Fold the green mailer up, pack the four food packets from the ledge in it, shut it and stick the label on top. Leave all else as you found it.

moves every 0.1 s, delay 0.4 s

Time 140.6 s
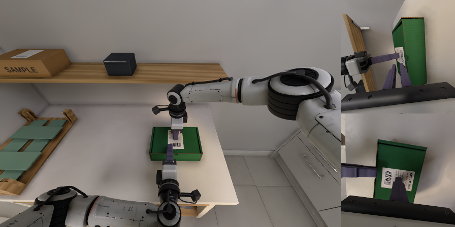C544 R503637340500600500500500600000e559540299 L495630324501530595500595470017e419606263 E500544

R500508499500500500531 L449482507490499500505
R500511500 L451483507491499500500
R500512501 L455485506492500500503e460460487
R500510500 L466488504494500500500
R500509499 L478493504496500500500
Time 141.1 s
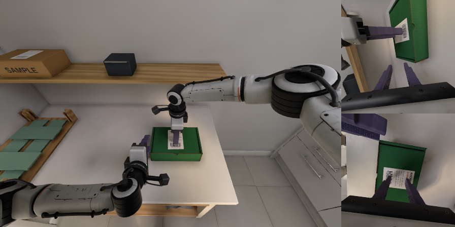C544 R503637340500600502500498600062e560540299 L469622326500550587499587450042e393592263 E500544

R500502499 L489498504
R501492498 L496500502499499500500
R506477496498500500500e508483499
R514466495498500500500
R527467492
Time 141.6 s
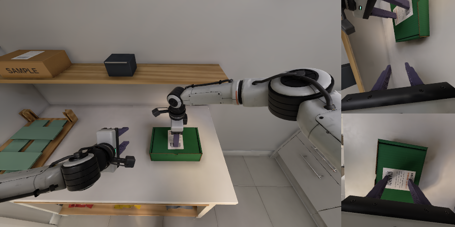C544 R503639340500600503500497600071e560541300 L448615329501561579500579439050e375575257 E500544

R538473491
R545477490e544480487
R547479488e543481484
R548480488e542484481
R549480489e542488478
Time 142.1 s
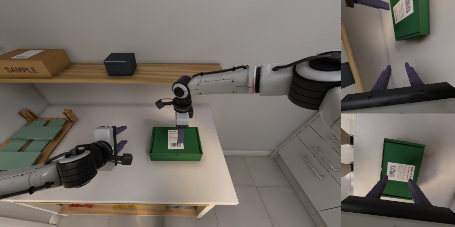C544 R510626337500600501500499600072e568532298 L447614329500561579500579439050e374574256 E500544

R547481489e539491476
R543483489e534493476
R532487492e524494481
R521491495
R510496498
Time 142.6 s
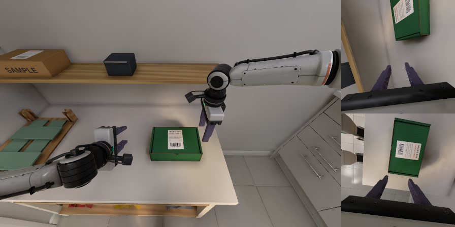C544 R535615331500600501500499600072e593523288 L447614329500561579500579439050e374574256 E500544

hold
hold
hold
hold
hold
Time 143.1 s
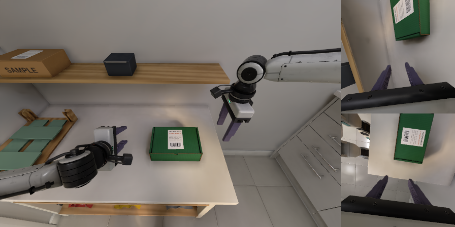C544 R551608328500600501500499600072e605520279 L447614329500561579500579439050e374574256 E500544

hold
hold
hold
hold
hold
